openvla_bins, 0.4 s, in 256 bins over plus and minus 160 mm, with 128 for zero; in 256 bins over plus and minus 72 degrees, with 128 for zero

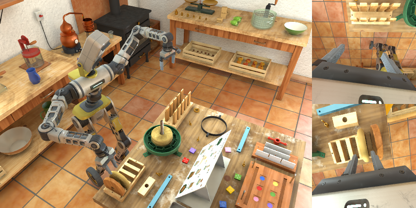R -244 366 1391, 32 81 49, -51 59 -63, 40. L 83 -278 1757, 3 75 66, -68 50 -53, 110. Base. Camera 1358, -3 -75 -67

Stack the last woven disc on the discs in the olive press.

136 150 141 128 128 128 92 128 128 128 128 128 128 255 128 128 128
